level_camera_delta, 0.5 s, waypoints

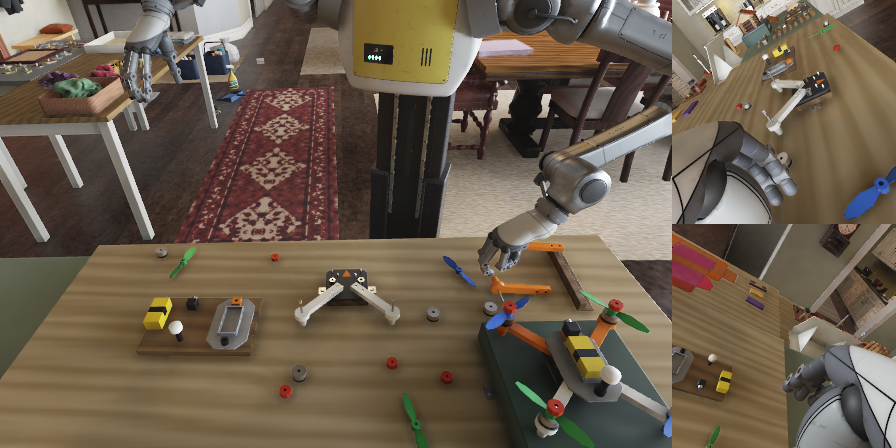R -394 282 912, 0 100 0, -37 0 -93, 104, tips 9 -10 133, 25 112 135, 7 113 135, -11 113 131. L 336 609 660, -4 100 5, 95 2 30, 31, tips 15 -27 134, 26 -74 135, 7 -74 135, -11 -43 71. Base. Camera 1532, -2 59 80, 100 3 0

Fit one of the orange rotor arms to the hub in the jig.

R500500501 L586512510500405501501t500501500i500499500r500500499 B500500500
